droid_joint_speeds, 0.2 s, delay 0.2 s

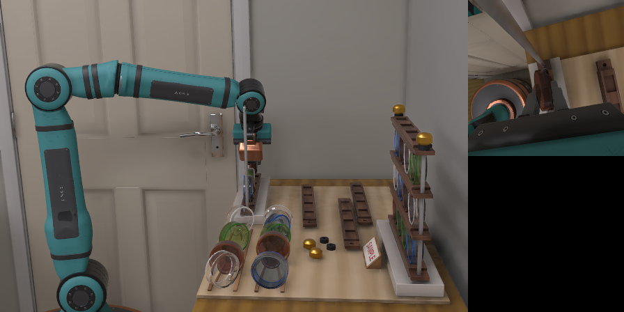R joints -26 -8 108 23 75 98, 499 311 111, -9 37 -92, 97 23 -1, 22. Camera 1047 -1423 560, -32 92 -23, 95 33 -3

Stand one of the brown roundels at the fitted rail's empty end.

[0.01, 0.01, 0.07, 0.01, -0.07, -0.04, 1.00]
